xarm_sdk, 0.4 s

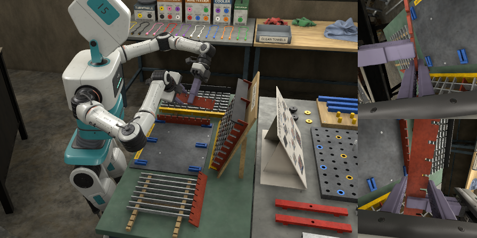R 440 -13 265, 30 64 -71, 30 64 71, 45. L 481 -29 254, -30 -64 -71, 30 64 -71, 5. Base. Camera 502 -1459 1082, -5 84 -54, 100 4 -2
right.set_servo_cartesian([440.3, -12.8, 265.0, 135.0, -0.1, 154.7])
right.set_gripper_position(297)
left.set_servo_cartesian([481.0, -28.9, 253.5, -135.0, 0.1, 154.9])
left.set_gripper_position(33)
base.move(0.0, 0.0, 0.0)

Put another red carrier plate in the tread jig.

right.set_servo_cartesian([440.1, -11.4, 265.0, 135.1, 0.0, 154.8])
right.set_gripper_position(390)
left.set_servo_cartesian([480.8, -27.5, 253.5, -134.9, 0.1, 154.9])
left.set_gripper_position(0)
base.move(0.0, 0.0, 0.1)
